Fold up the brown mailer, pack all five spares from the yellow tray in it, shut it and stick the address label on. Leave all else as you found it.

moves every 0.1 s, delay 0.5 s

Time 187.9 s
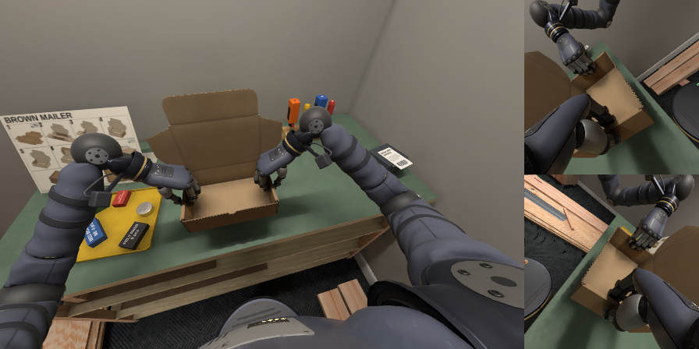C549 R506607329501600498402500479005t515537624i521556625m504557625r488557622l472557610e589598305 L446607316500600499403500476005t515464625i521444626m504443625r488443622l473444610e389603257 E487549

hold
hold
hold
L501498497
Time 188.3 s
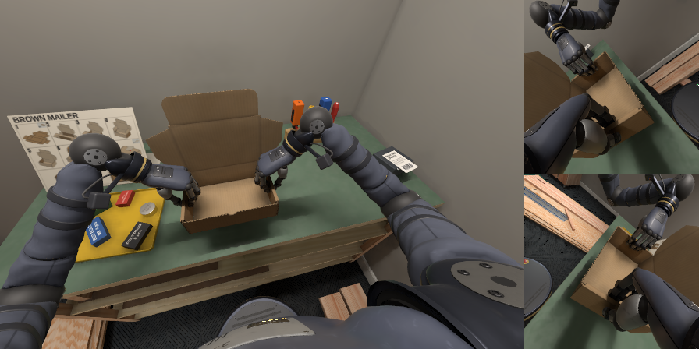C548 R506606330500600499402500479005t515537624i521556625m504557625r488557622l472557610e588598309 L446605317500600501403500476005t515463625i521444626m504443625r488443622l473444610e388603261 E487549

R500500500500500500500 L500500500500500500500
R497506514 L497506514
R493513532 L493512532
R491519542 L491519542
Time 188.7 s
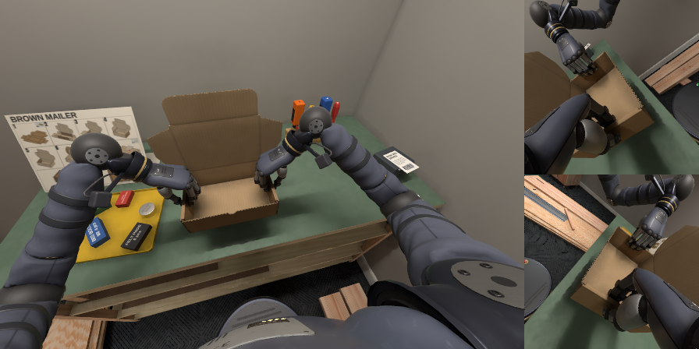C549 R506607330501600498402500479005t515537624i521556625m504557625r488557622l472557610e589598306 L446606316500600500403500476005t515463625i521444626m504443625r488443622l473444610e389603258 E487549

R491524543 L491525543
R492530538 L492531538
R494537531 L494536532
R496538521 L496537522
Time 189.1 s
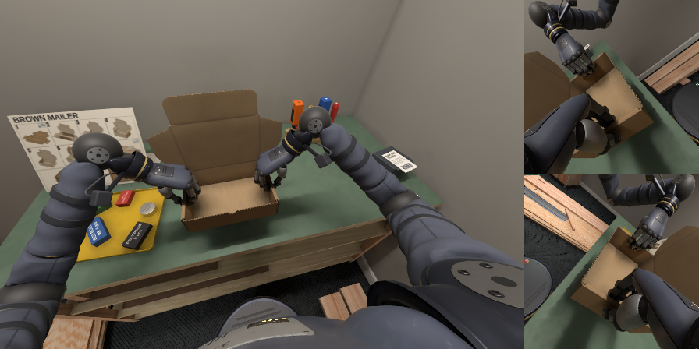C549 R505607332501600499402500479005t515536624i521556625m504557625r488557622l472556610e587598308 L446607319500600500403500477005t515464625i521444626m504443625r488443622l473444610e389603261 E487549

R498534510 L498534510
R499527503 L499527503
R500520500 L500520500
R500512500 L500513499
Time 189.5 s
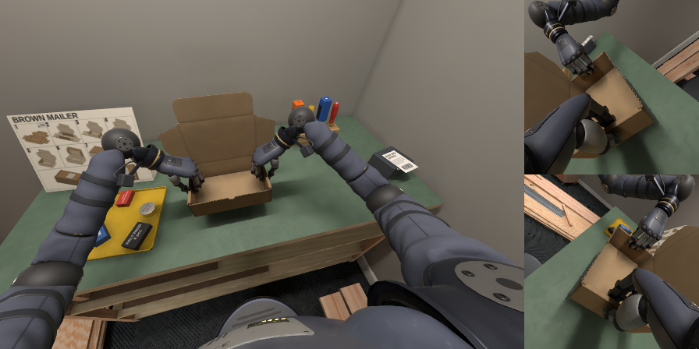C549 R502618350501600498402500479005t515536624i521556625m504557625r488557622l473556610e580598312 L442617336500600499403500477005t515464625i521444626m504443625r488443622l473444610e394602267 E487549

R500505500
R500502500
hold
Rt501514495i500492497r499499499l502498499
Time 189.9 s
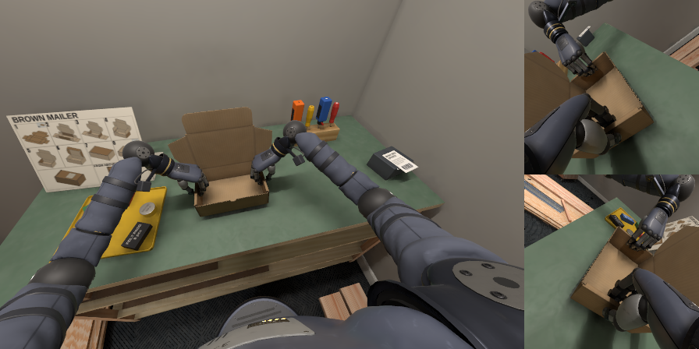C549 R501632356501600498402500479005t515536624i521556625m504557625r488557622l473556610e576602310 L441632342500600499403500477005t515464625i521444626m504443625r488443622l473444610e398605267 E487549

E510500
E535500
E568500
Rm500497499l500499499 E594500
E604500
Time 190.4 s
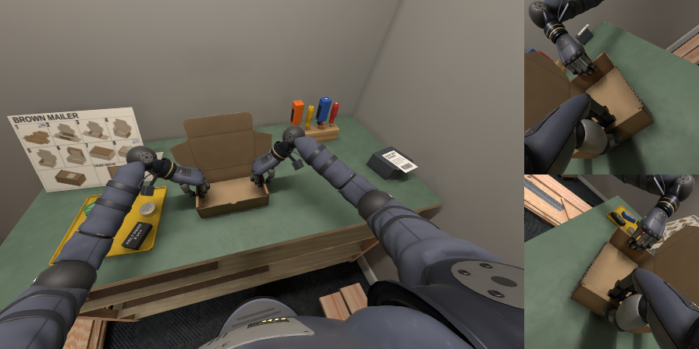C549 R501635356500600499402500479005t515536624i521555625m504557624r488557622l473556609e576603310 L441635343500600500403500477005t515464625i521444626m504444625r488444622l473444609e398606267 E487549

E593500
Li499510497m500503499r500502500l500503499 E563500
hold
hold
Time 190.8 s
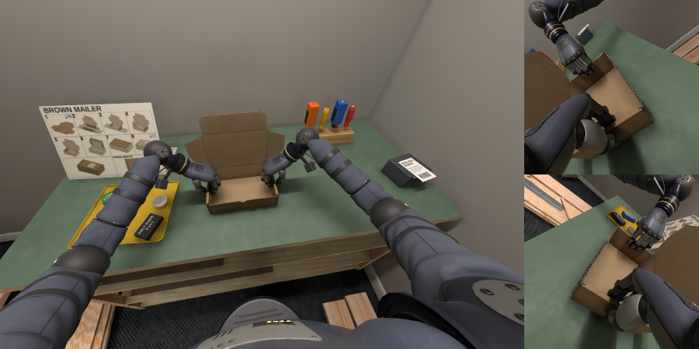C549 R516635355500600499400500491005t515536624i521555625m504557624r487557621l473556609e585603300 L455635349500600500401500489005t515464625i521444626m504444625r488444622l473444609e403606279 E494549

hold
Rr501500500l500499500
hold
hold
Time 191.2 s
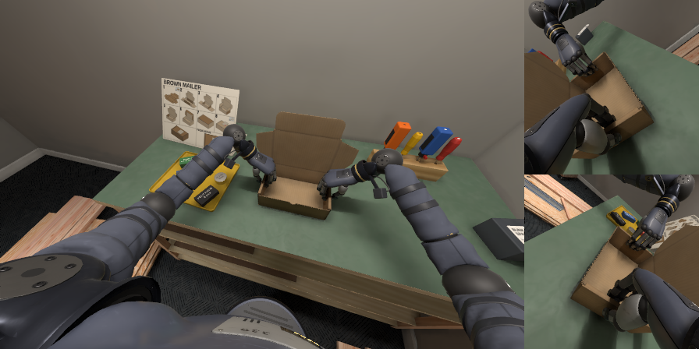C549 R563635339500600499405500531005t515536624i521555625m504557624r487557621l473557609e606603261 L505635357500600500404500529005t515464625i521444626m504443625r488443622l473444609e430606313 E517549

R500500501
hold
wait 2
Rt501513496 Lt502483494r500503499l501503499
Rt500506498i500496499m500498499l500499500 L500502501t501492497i500505498m500502499r500501499l501502499
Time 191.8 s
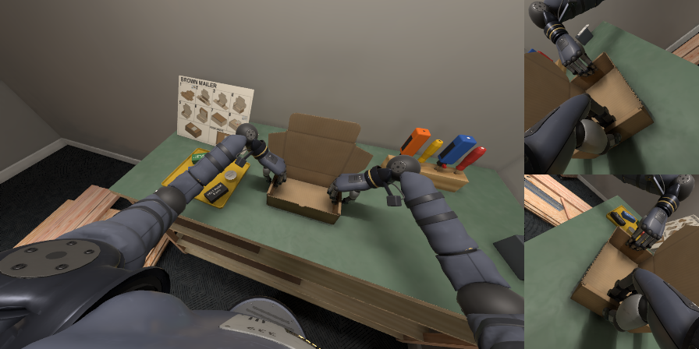C549 R568635336500600499406500535005t515536624i521556625m504557625r488558621l473557609e607603256 L510635356500600500406500533005t515464625i521444626m504443625r488443622l473444609e433606316 E519549

Rt500499500i500501500m500501500l500501500 Lt500501500i500499500m500499500r500499500l500499500
R500501500t500498500i500502500m500502500r500502500l500502500 Lt500501500i500498500m500498500r500498500l500498500
Rt500498500i500503500m500503500r500504500l500503500 Lt500502500i500497500m500497500r500497500l500497500
Rt500497500i500504500m500504500r500505500l500504500 Lt500503500i500496500m500496500r500496500l500497500
Rt500492500i500510500m500509500r500509500l499511500 Lt500508499i500490499m500492500r500491500l499490500
Rt500484500i500517500m500515500r500514500l500517500 Lt500514499i500484499m500485500r500484500l499484500
Rt500484500i500517500m500516501l500516500 Lt500517499i500482499m500484500r500482500l499485501
Rm500511501r500511500l500512500 Lt500512500i500488500m500488500r500489500l500487500
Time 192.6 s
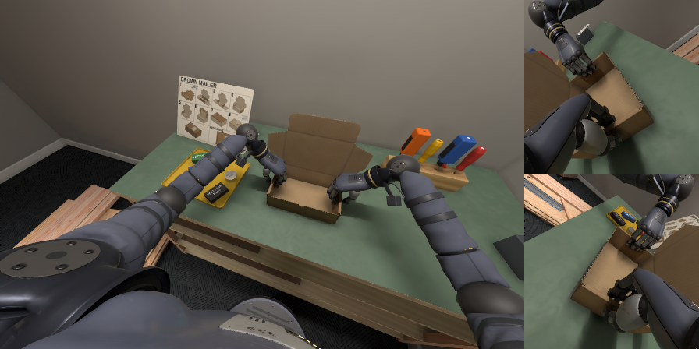C549 R568635336500600498406500535009t515534624i521557625m504558625r488559621l473558609e607603256 L511635356500600500405500533009t515466625i521443626m504442625r487442622l473443609e433606316 E519549

Rl500506500 Lr500494499l500491499
hold
hold
hold
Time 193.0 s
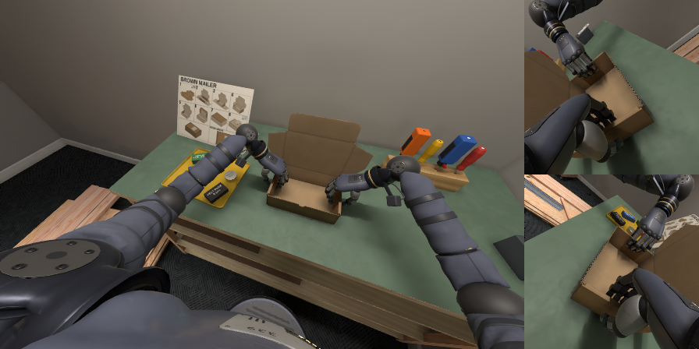C549 R568635336500600498406500535034t515522624i521571625m504571625r488571621l472573609e607603256 L510635356500600500405500532032t515477624i521429625m504430625r487429622l472429610e433606316 E519549

hold
R501487502 L498486500
R503467506501500500500 L495465501500499500500
R508457499503504501500 L484457504500497500500
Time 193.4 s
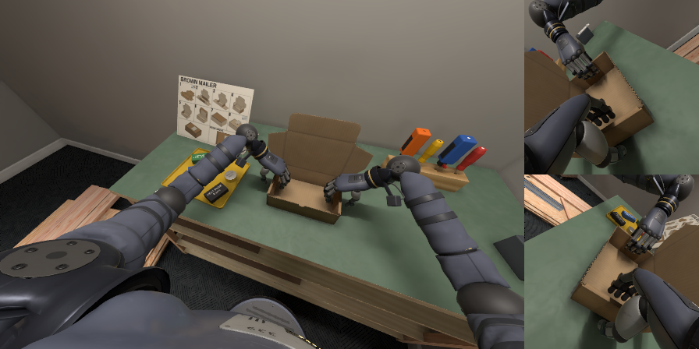C549 R568635336500600498406500535049t515514624i521579625m504579626r488579621l473582609e607603256 L510635356500600500405500532050t515486624i521421625m504421625r487420621l472418609e433606315 E519549

R515460484504511503500 L469464507500494499500
R521471470505518505500 L457477509500492499500
R524481461505522506500 L451490509499491500500
R525490457504524507500 L449497510499491500500
R525496457503525508500 L448500512500491500500
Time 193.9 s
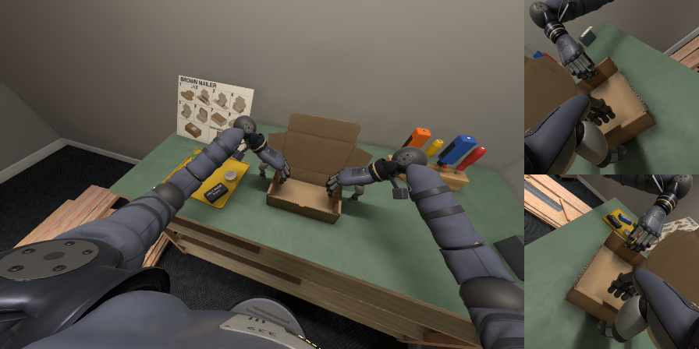C549 R569626337500600500407500536049t515514624i521579625m504579626r488579621l473582609e607601257 L509626357500600500405500531050t515486624i521421625m504421625r487420621l472418609e433604317 E519549

R517498468502518506500 L448501512500491500500
R507499485501508503500 L448500511500491499500
L447501513500491499500
L448501514500491500500
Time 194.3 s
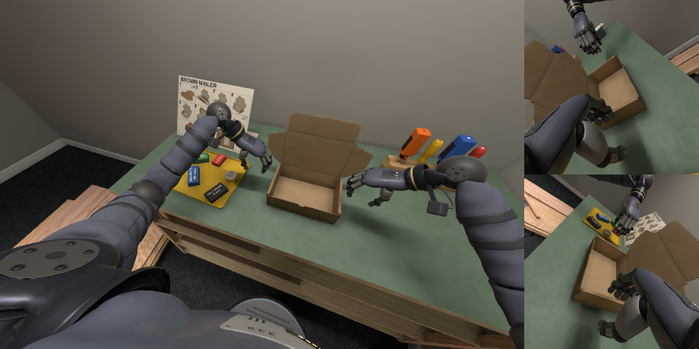C549 R578615324493599509420490560049t515514624i521579625m504579626r488579621l473582609e617600241 L490618361501600500402501519050t515486624i521421625m504421625r487420621l472418609e420600316 E519549

L448501512500490500500
L449500511500490500500
R500500499 L449502510500491500500
L450506511500491500500
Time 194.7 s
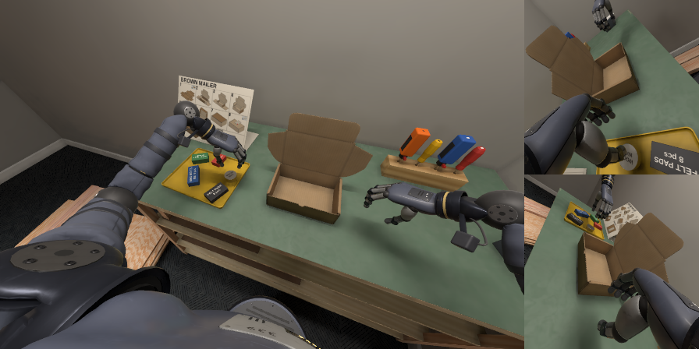C549 R584614313488598514436482575049t515514624i521579625m504579626r488579621l473582609e623599219 L467617366502600500400502506050t515486624i521421625m504421625r487420621l472418609e405598310 E519549

L455517510500492500500
L462531509500493500500
L475528506
L490513502500498501500
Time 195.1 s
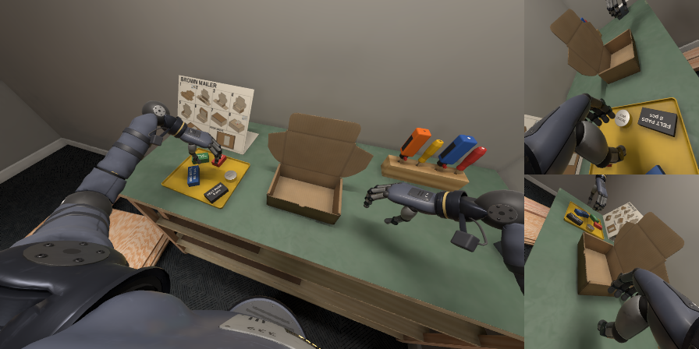C549 R584614313489598513436482575049t515514624i521579625m504579626r488579621l473582609e623599219 L444618371503600500400503491050t515486624i521421625m504421625r487420621l472418609e394593303 E519549

hold
hold
L500500499
hold
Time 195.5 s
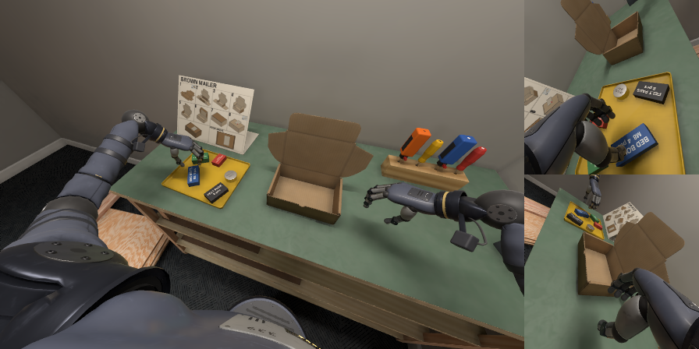C549 R584614313489598513436482575049t515514624i521579625m504579626r488579621l473582609e623599219 L426627375504600500402504480050t515486624i521421625m504421625r487420621l472418609e390592298 E519549

hold
R500499500
hold
hold
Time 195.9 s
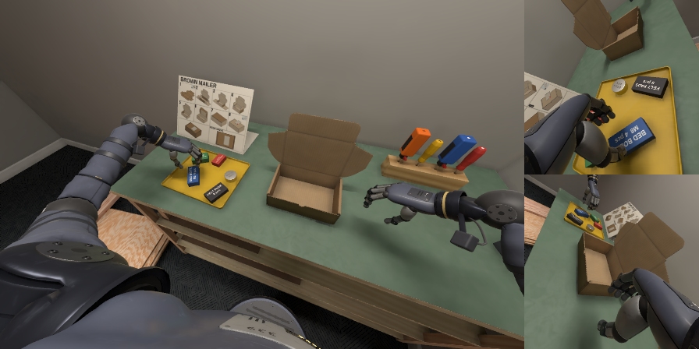C549 R584614313489598513436482575049t515514624i521579625m504579626r488579621l473582609e622599219 L425628376503600501402503479050t515486624i521421625m504421625r487420621l472418609e389592297 E519549

L500502500m500499500
L500512498500498499500t500509500i500491500m500491500r500492500l500492500
L501523495500496499500m500490500r500491500l500491500
L501528496i500493500m500493500
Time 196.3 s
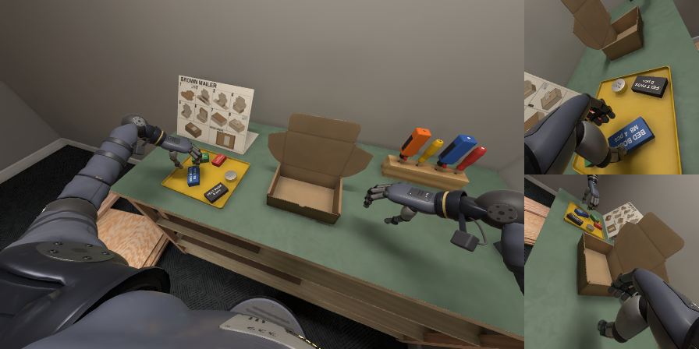C549 R584614313489598513436482575049t515514624i521579625m504579626r488579621l473582609e623599219 L425629376503600501402503479050t515486624i521421625m504421625r487420621l472418609e389592297 E519549

L500528499t500503500
L500523500
L501515500
L500507499
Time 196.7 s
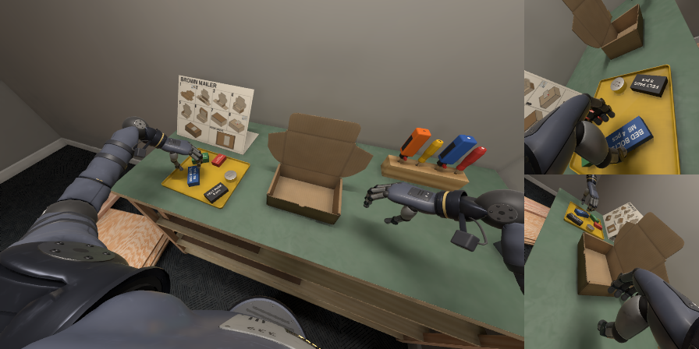C549 R584614313489598513436482575049t515514624i521579625m504579626r488579621l473582609e623599219 L425632375504600501403504477060t515490624i521416625m504416625r487415621l472412609e389593296 E519549

L500502499
hold
hold
hold
